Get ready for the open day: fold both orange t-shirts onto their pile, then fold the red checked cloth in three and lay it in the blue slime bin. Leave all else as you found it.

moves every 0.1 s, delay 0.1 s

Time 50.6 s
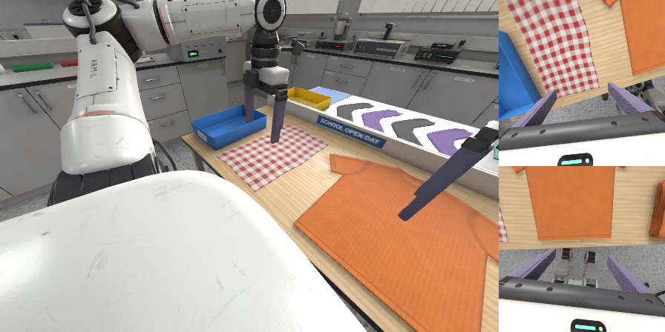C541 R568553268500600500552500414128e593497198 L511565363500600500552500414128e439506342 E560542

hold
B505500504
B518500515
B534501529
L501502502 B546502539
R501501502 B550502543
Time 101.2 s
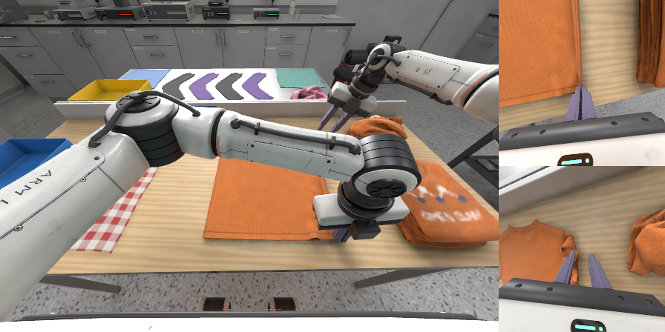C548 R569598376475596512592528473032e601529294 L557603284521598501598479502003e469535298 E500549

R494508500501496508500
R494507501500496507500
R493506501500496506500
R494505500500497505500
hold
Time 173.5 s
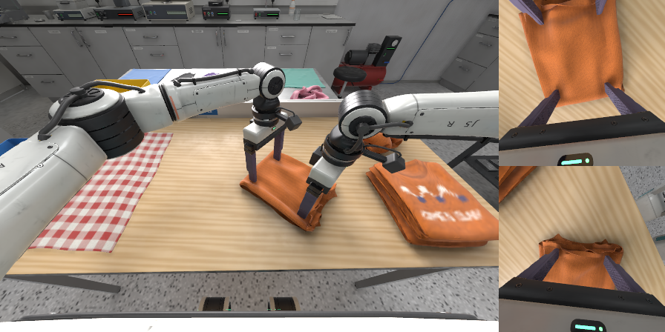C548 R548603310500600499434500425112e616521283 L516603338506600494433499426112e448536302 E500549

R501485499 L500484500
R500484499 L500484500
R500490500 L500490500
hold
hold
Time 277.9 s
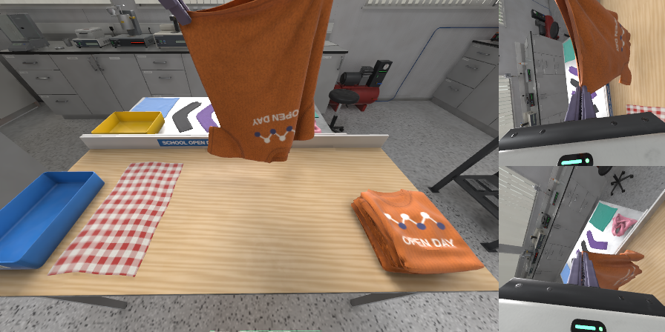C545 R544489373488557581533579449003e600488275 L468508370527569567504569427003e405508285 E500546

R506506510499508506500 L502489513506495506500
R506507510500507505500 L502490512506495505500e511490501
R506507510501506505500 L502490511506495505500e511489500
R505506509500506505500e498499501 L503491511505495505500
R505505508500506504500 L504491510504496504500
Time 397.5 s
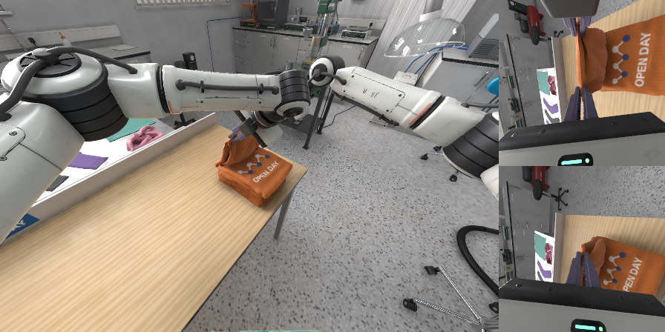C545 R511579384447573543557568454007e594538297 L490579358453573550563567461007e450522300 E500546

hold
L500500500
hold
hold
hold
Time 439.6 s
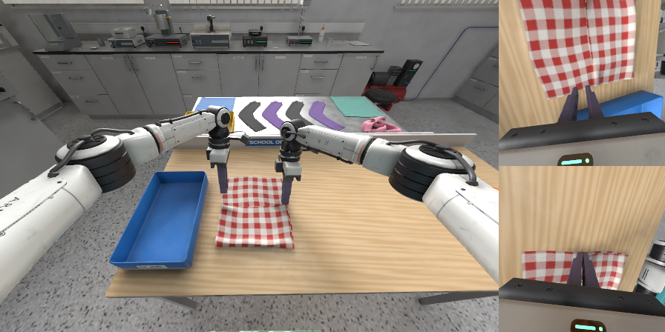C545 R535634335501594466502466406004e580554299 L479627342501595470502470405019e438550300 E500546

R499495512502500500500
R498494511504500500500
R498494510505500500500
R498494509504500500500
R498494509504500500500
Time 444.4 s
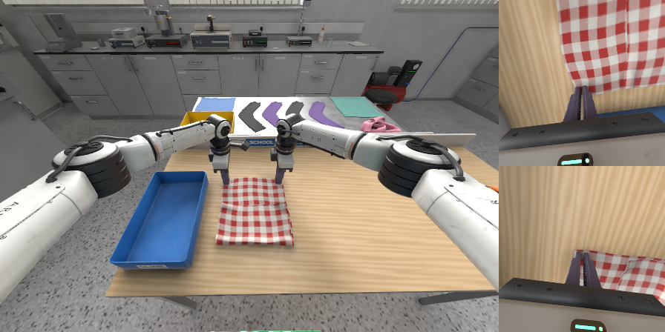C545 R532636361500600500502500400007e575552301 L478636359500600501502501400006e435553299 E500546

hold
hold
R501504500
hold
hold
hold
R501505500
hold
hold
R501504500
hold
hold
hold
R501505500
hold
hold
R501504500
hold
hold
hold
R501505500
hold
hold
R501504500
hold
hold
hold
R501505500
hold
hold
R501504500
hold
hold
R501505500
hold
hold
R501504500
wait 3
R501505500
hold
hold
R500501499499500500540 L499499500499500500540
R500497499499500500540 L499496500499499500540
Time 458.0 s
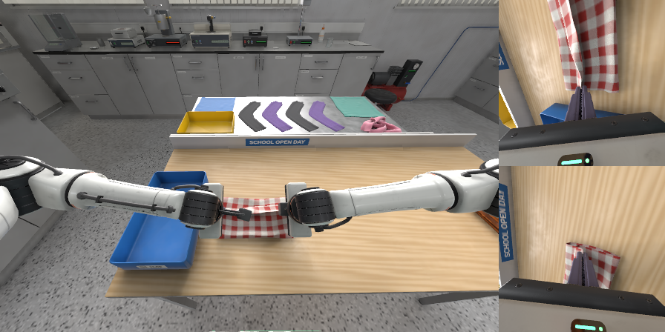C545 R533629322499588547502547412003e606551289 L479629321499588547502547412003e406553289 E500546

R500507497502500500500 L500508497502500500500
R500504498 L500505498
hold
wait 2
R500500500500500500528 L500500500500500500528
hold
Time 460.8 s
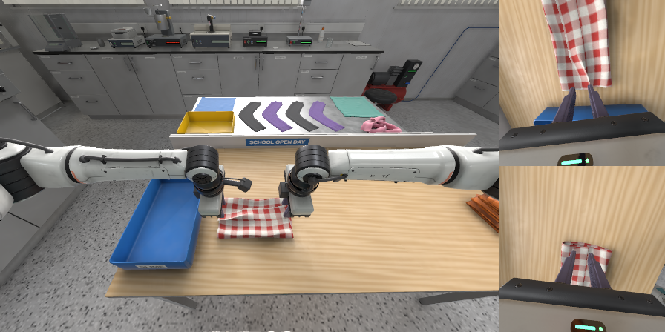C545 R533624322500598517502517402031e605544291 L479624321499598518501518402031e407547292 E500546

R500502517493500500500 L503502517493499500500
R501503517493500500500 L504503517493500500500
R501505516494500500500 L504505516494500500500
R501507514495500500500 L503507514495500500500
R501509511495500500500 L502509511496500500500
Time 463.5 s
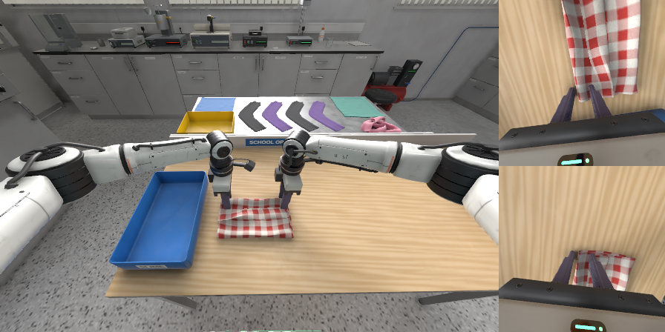C545 R534636335500600496502496400036e593551296 L482636334500600497502497400037e420554296 E500546

hold
hold
R500504500501500500494
L500501501500500500494
R501504501501500500494
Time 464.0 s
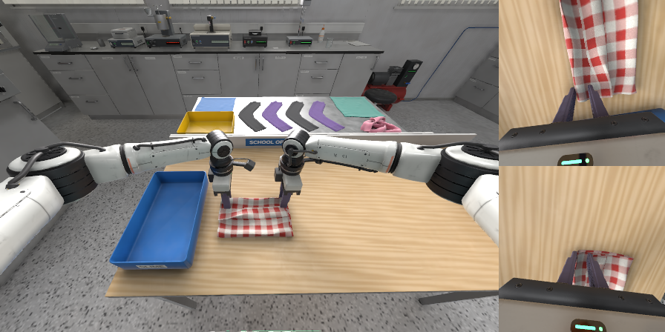C545 R534636335500600496502496400025e593551296 L482636334500600497502497400031e421554296 E500546

L500501501500500500494
R501504501501501500494 L500502501
L500502500501500500494
R501504500500500500494
L500502500500500500495
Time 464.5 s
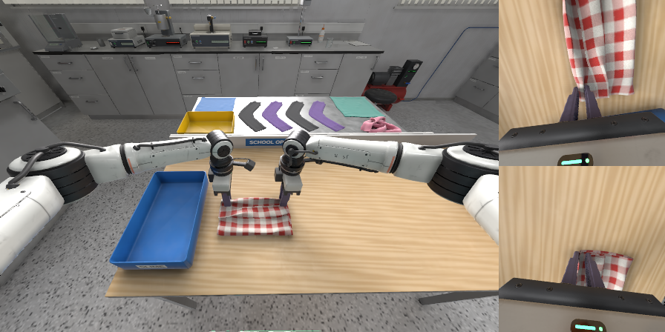C545 R534636335500600497502497400016e594551296 L482636334500600497502497400014e420554296 E500546

R501505499500500499495
L500503500500500500496
R501506498499500500497
L500502500499500500496
R501505498
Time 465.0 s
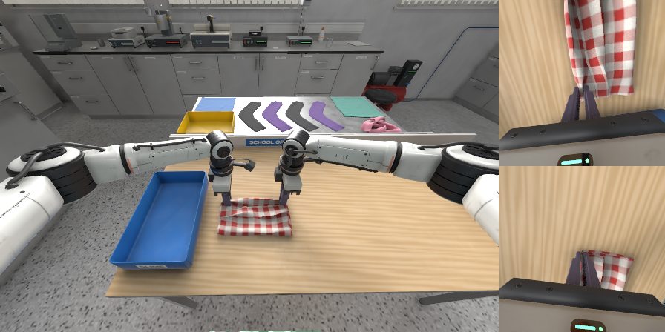C545 R534636336500600497502497400007e593551296 L482636334500600498502498400012e420554296 E500546

hold
R501506498500500499497
hold
R501505498
hold
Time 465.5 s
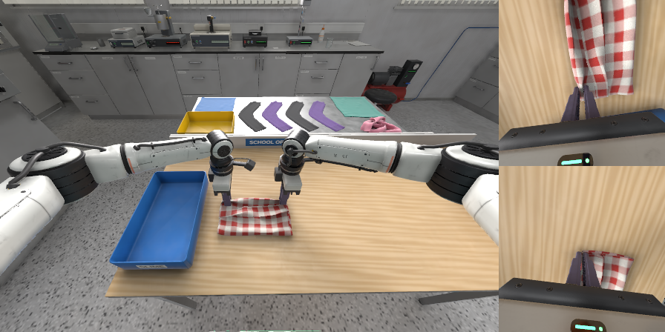C545 R534635336500600497502497400006e593550296 L482636334500600497502497400011e421554296 E500546

hold
R501503498500500500504 L500499499
R501500498 L500496499501500500500
R501497498 L500494500
R501494498 L500492500500500500497
R501491498 L500490499500500499500
R501489498501499500500 L499489499
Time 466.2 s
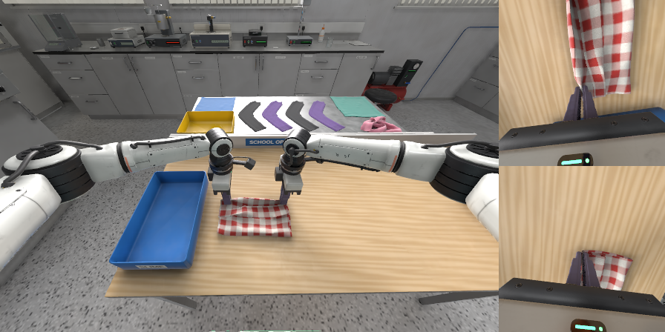C545 R534634335500600497502497400005e594550296 L482633334500600497502497400006e420552296 E500546

R500487497 L499487498501500500500
R500485496 L500485496
R501482494 L500482494
R501480492500500500500 L500480492
R501478491501500500500 L500478490501500500500
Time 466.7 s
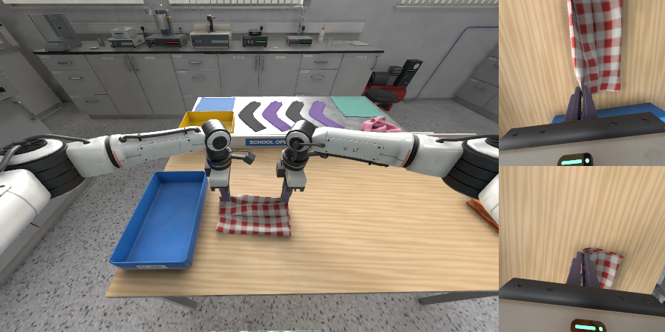C545 R534626332500600498503498400005e597546295 L482625332501600499502499400005e417549295 E500546

R500476490 L500476490
R500475490 L499475490e495485500
R501475490500500500500 L499475490500500501504
R500475491 L500475491
R501476492 L500476492
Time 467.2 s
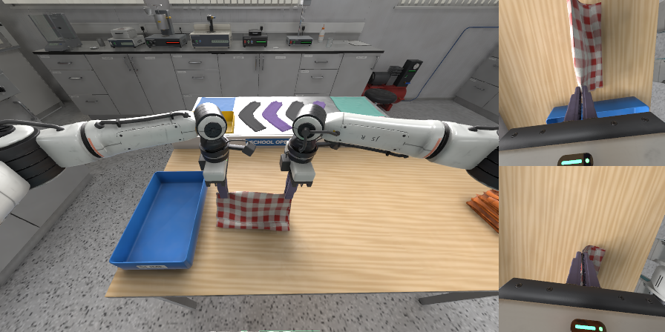C545 R534612327500600500503500400005e601540294 L482612326500600500502500400005e414542295 E500546

R500477494 L500477494
R500478495 L500478494
R500480496 L500480495
R500482496 L499482496
R500484497 L499484497
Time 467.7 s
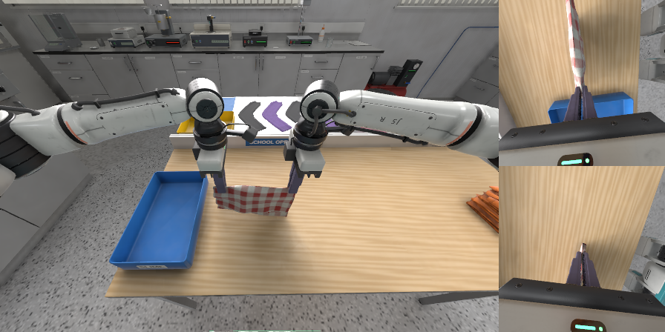C545 R534600324500600499503499400005e603534293 L482599323500600500502500400005e413537295 E500546

R501486497 L500486497
R501492498 L500492498
hold
hold
hold
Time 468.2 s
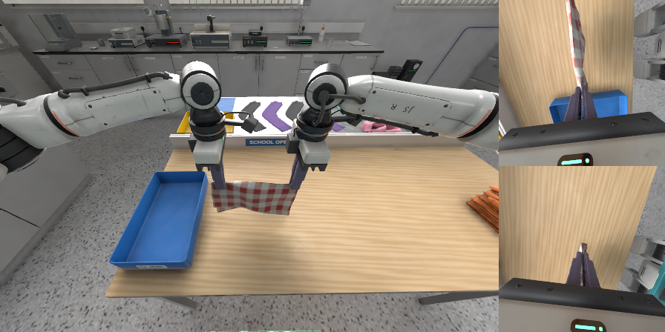C545 R534594323500600499503499400005e603531293 L482593322500600500502500400005e412534295 E500546

R500500500
hold
hold
hold
hold
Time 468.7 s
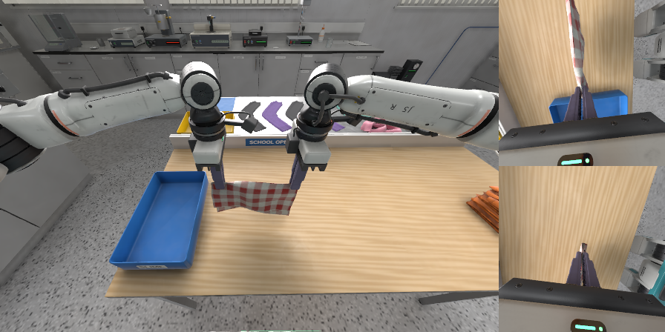C545 R534594323500600499503499400005e603531293 L482593322500600500502500400005e412534295 E500546

hold
hold
hold
hold
hold
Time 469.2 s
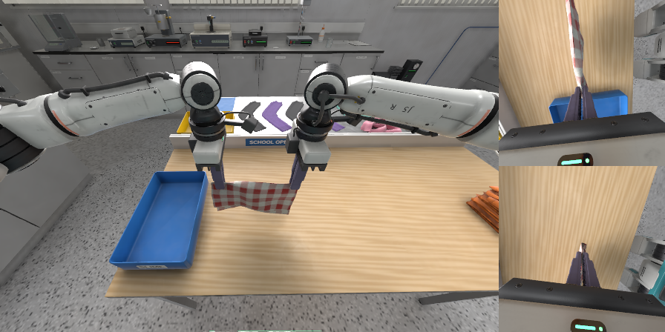C545 R534594323500600499503499400005e603531293 L482593322500600500502500400005e412534295 E500546

hold
R502497503500498500500 L502497499500497500500
R505494506501495500500 L505494497500495500500
R506492508501493500500 L507493496500493500500
R507492509500493499500 L508493496500492500500
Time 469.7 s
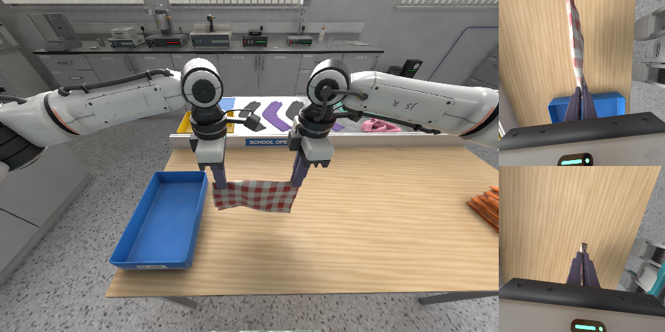C545 R535592324500600500508500400005e603531292 L484592321500600500507500400005e413533295 E500546

R507491510500492499500 L509492495500492500500
R507490510501491500500 L510492495500492500500
R508490511501491500500 L511491494500491500500e507491502
R508490512500490500500 L512491494500489500500
R508490513500489499500 L513491494500488500500
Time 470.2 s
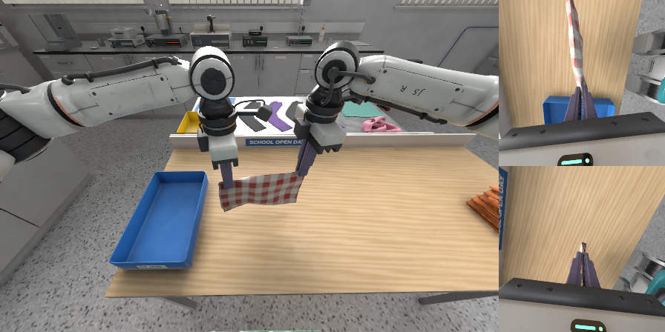C545 R539587330500600500524500403005e604529292 L489587318500600501524501403005e417530297 E500546

R508491514500488499500 L515491493499488500500
R508492514501488500500 L515491493500488500500
R508492514501488500500 L516492493500488500500
R508493513500488500500 L516493494500488500500
R506494512500489500500 L516494495500489500500
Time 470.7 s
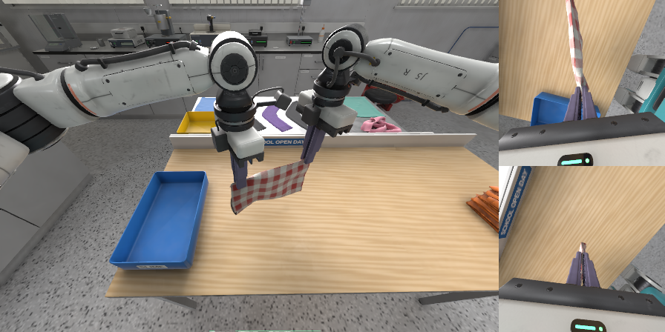C545 R544582338500600500545500411005e603527292 L498582314500600500546500411005e424527298 E500546

R505495512500489499500 L516495494500489499500
R505495511500489499500 L516495495500489499500
R504496510501490500500 L514496496500491500500
R504497509501491500500 L514497496500492500500
R504498508500492500500 L512497497500492500500
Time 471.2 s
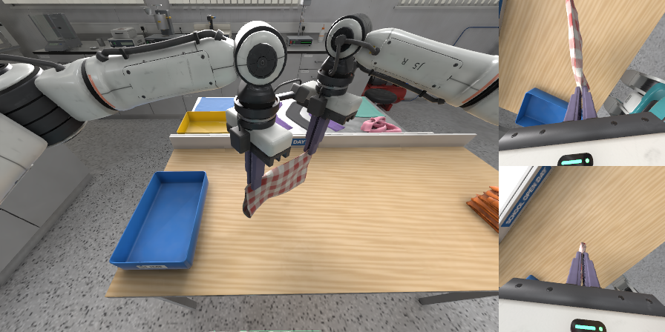C545 R546580344500600501563500422005e601526293 L506580312500600500562500422005e432525300 E500546

R503498507500494500500 L510498497500493500500
R501499504500496500500 L506499498500496499500
hold
hold
hold
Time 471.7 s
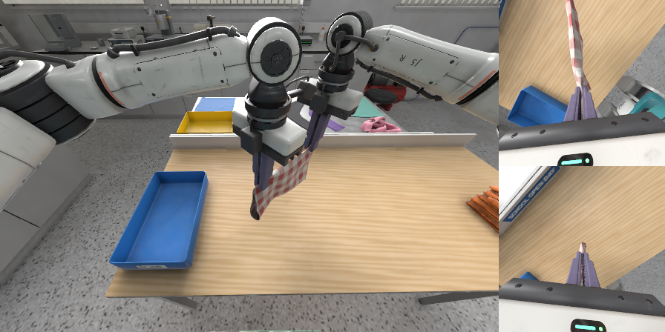C545 R547579346500600500569500427005e599526294 L510579311501600500569500427005e436524300 E500546

hold
hold
hold
B500500502
B500500508
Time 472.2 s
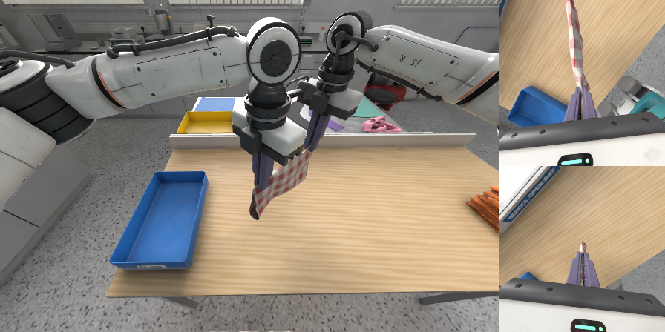C545 R547579346500600500569500427005e599526294 L510579311501600500569500427005e436524300 E500546

B500500518
B500500529
R499499501 L499500500500499500500 B500500539
B500500548
R499500500 L499500500 B500500555
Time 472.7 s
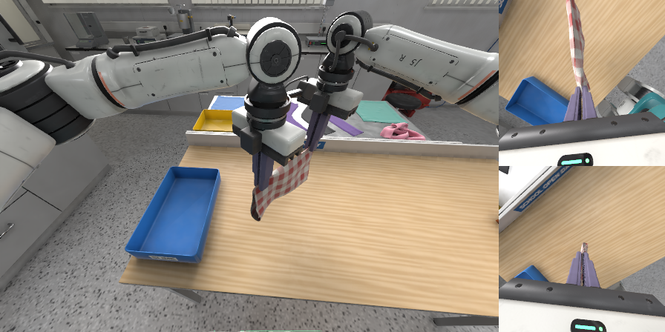C545 R547579346500600500569500427005e601526292 L510579311501600500569500428005e437524301 E500546

R499500500 B500500562
B500500568
B500500573
B500500576
R499500500 L499500500500500501500 B500500577
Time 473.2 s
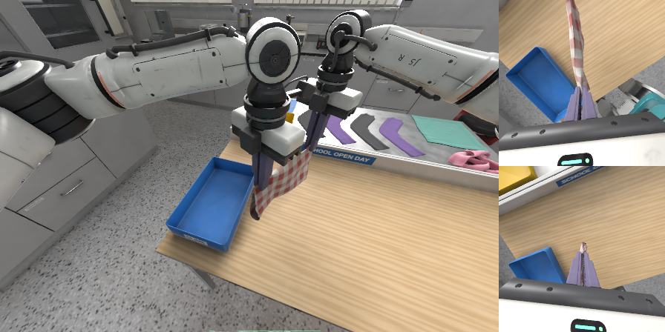C545 R547579346500600500569500427005e601526291 L509579311501600500569500428005e438524302 E500546

B500500577
B500500575
B500500572
B500500567
R501500500 B500500562
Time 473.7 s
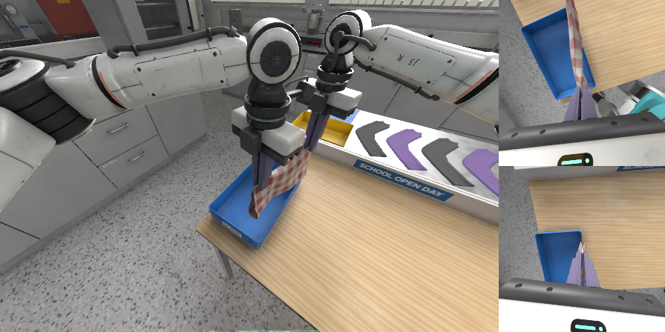C545 R547579346500600500569500427005e601526292 L509579311500600500569500428005e438524302 E500546

B500500555
B500500546
L501499499 B500500537
R501500500 B500500527
L501500500 B500500517
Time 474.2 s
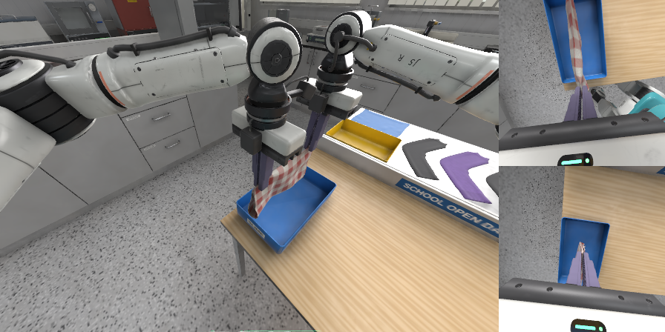C545 R547579346500600500569500427005e600526293 L510579311500600500569500428005e437524301 E500546

R502500499
hold
hold
hold
L500500500
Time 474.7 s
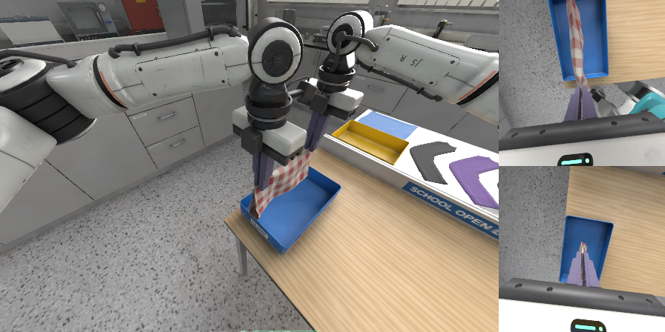C545 R547579346500600500569500427005e599526294 L510579311500600500569500428005e436524300 E500546

hold
hold
hold
hold
hold
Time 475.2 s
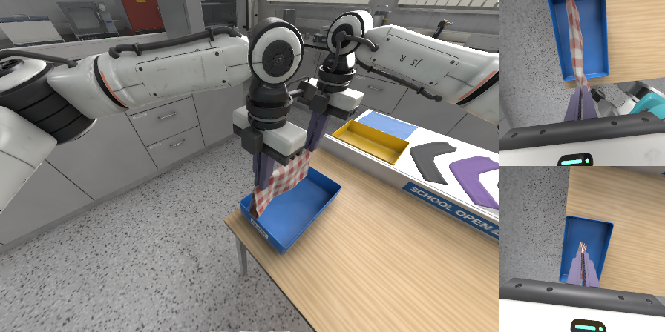C545 R547579346500600500569500427005e599526294 L510579311500600500569500428005e436524300 E500546

hold
hold
hold
hold
hold
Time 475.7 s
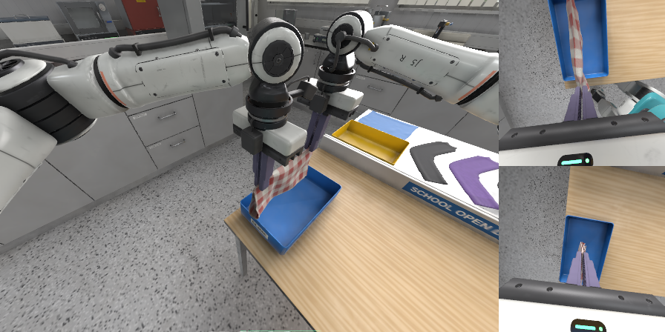C545 R547579346500600500569500427005e599526294 L510579311500600500569500428005e436524300 E500546

R505500499 L504500500
R510500499 L509500499
R512501499 L512501499
R513501499 L512501499500501500500
R513501498500501500500 L512501499
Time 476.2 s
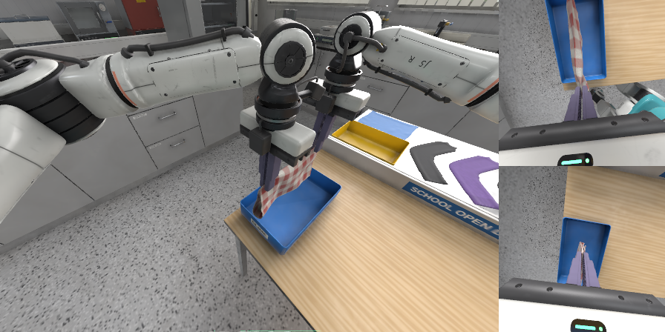C545 R551579346500600500569500427005e602526293 L514579311500600500569500428005e440524300 E500546

R513502498 L513502499
R514503498 L513503498
R514504497 L513504497500501500500
R514505497 L513505497
R513506496 L513506497
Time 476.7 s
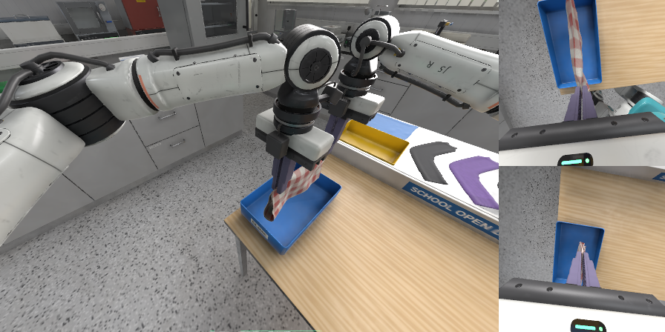C545 R559581345500600500568500427005e607528289 L521581310500600500568500426005e447524300 E500546

R512508495499501500500 L512508496
R512510495 L511510494
R511511494 L510512494
R510513494 L510513494
R509515494 L509514494500501500500
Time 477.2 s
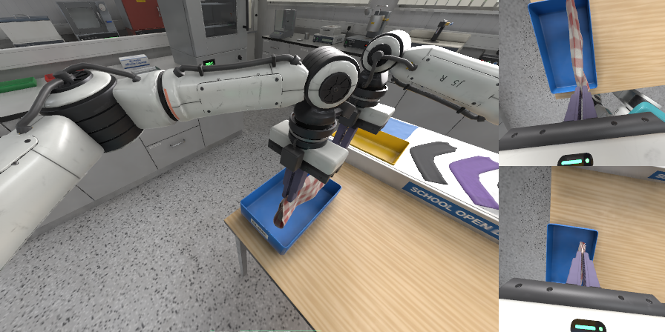C545 R566586342500600500567500426005e613530286 L527586307500600500568500426005e453527300 E500546

R508516493 L508516493
R507516493500500499500 L507517493
R506516494 L505516494500500499500
R504517496 L503517496499500499500e500505500
R502517498499500500500e503505498 L502517498e500505500
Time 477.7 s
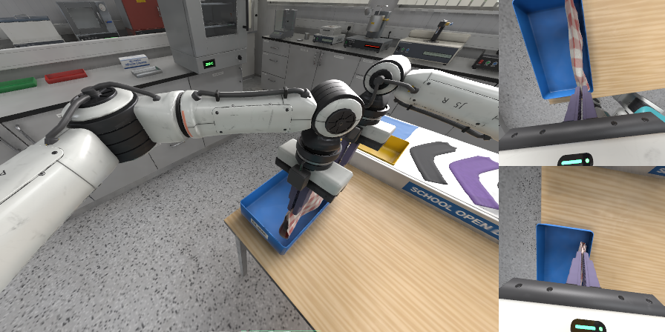C545 R569595338501600500567499426005e617534282 L531595304500600500567499426005e456531300 E500546

R500515500499500499500 L500515499499500499500
R498514502499500499500 L498514501499500499500
R496515504499500498500 L495514504498499498500
R494513507499500498500 L494513507
R492512509498500498500 L492512509498500499500
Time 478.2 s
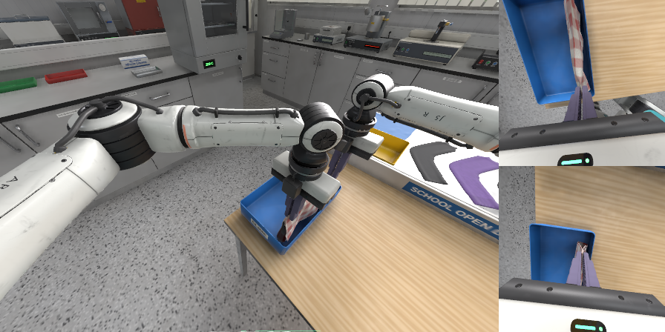C545 R568604339503600497567496426005e616537283 L530604305503600497567496426005e454536301 E500546

R492512510 L491512510498500498500
R491513511499500499500 L490513511498500498500
R490513512499500498500 L489514512498500499500
R489514513498500498500 L489514512498500498500
R489515513498500498500 L489515512498500498500
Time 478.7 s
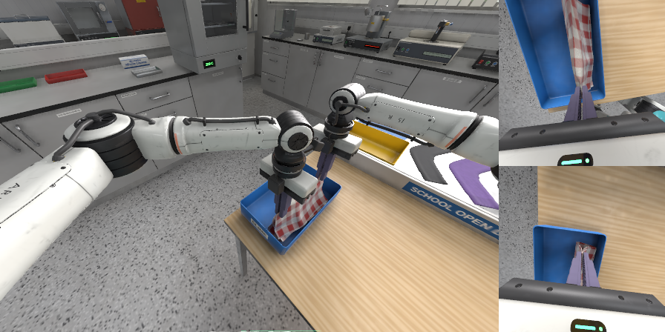C545 R563611345506600493567491426005e607540290 L525611311505600493567491426005e448541301 E500546

R489515512499500498500 L489515512498500498500
R490515512499499498500 L490515512498500498500
R490516512499499498500 L490515512
R490516511499500498500 L490516511499500499500
R491515511499500498500 L491515511498500498500
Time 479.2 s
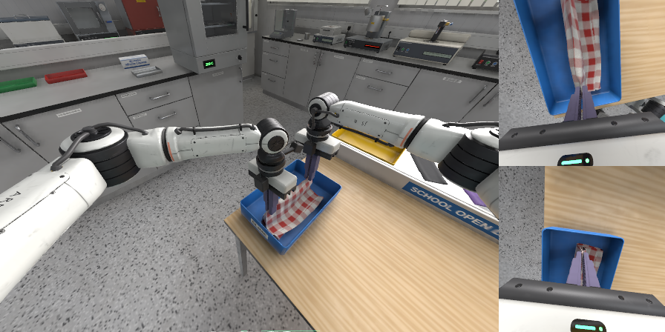C545 R557620352509599490567486427005e594543297 L519619317509599490566487426005e442547300 E500546

R492514510499500498500 L491514510498500498500
R492514509499500499500 L491514509499499499500
R492513509499500499500 L492513508499499499500
R493512509499500498500 L493512508498500499500
R493512508499500498500 L493512508498500499500
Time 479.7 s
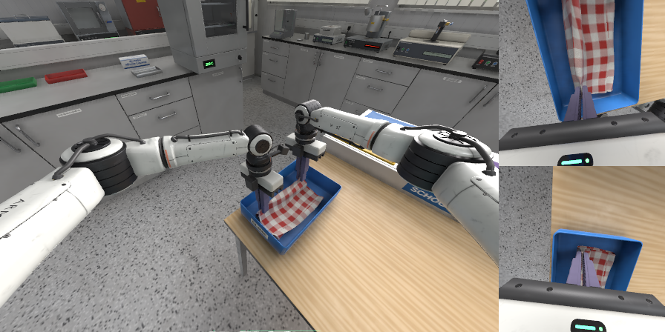C545 R553627357512598486566482427005e581548300 L514627322512598487566482427005e439552300 E500546

R494511508499500499500 L494512507499500499500
R495510507499500499500 L494510507499500499500e497502499
R497506504 L496505504
R499502502
hold
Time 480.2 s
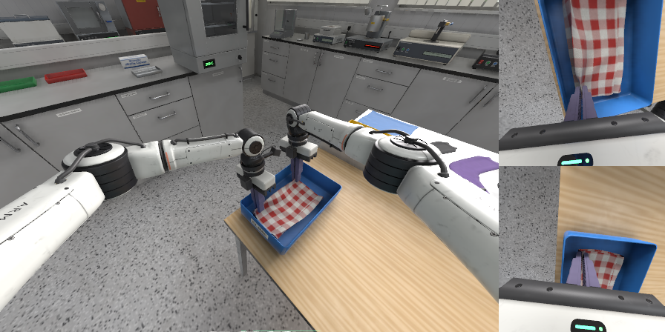C545 R550632360514598484565479427005e567551302 L512632325514598484566479428005e438554299 E500546

L500500500
hold
R500500500500500500511 L500500500501500500511
R500500501503500503500 L500501500504500502500
R499501501507499506500 L499501501507500505500
R499501502509499507500 L499500502508500507500
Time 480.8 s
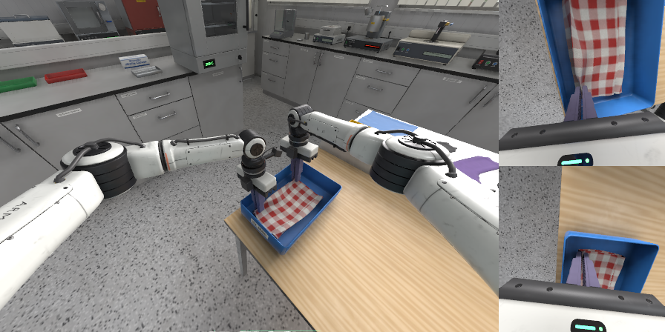C545 R550632360511599488566484427007e570550301 L512632326511599489566484427005e438553299 E500546

R497500502508500508500 L498500503508500508500
R496499502507500507500 L497500503507500507500
R497499503505500505500 L497499504506500505500
R497497503504500504500 L497497503504500504500
R497495503503500504500 L497495503503500503500
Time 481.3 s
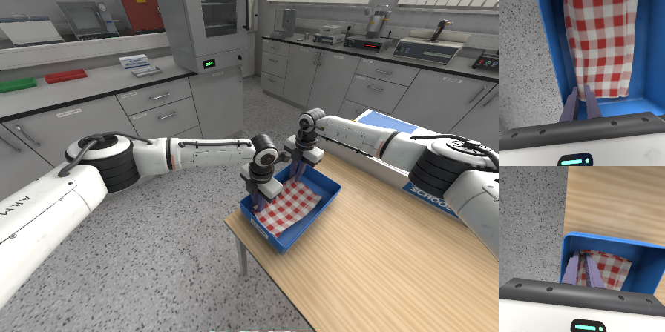C545 R548632362499600501567501426016e587550298 L510632327499600502567502426016e441550300 E500546

R499490502502500502500 L498491502
R499485501 L500486500
R501481499499500499500 L501480499
R502477497 L502476497499500499500
R503471496498500499500 L503472496498500498500
